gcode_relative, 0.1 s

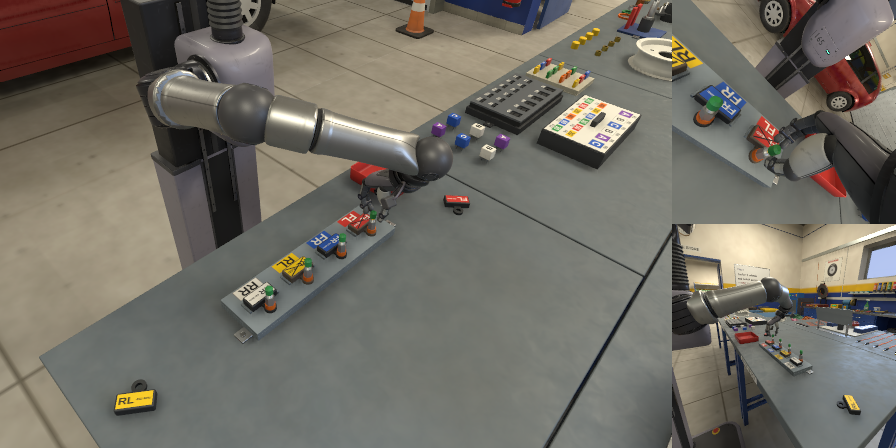R 450 24 925, 1 0 -100, -99 14 -1, 21, tips 13 23 104, 20 56 105, 6 56 105, -8 34 55. Base. Camera 852 -548 1524, -49 55 -68, 72 69 4

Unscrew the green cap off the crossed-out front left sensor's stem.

G91 G1 X0.8 Y-0.3 Z-0.6 A-0.1 B0.1 C-11.3 S21.4
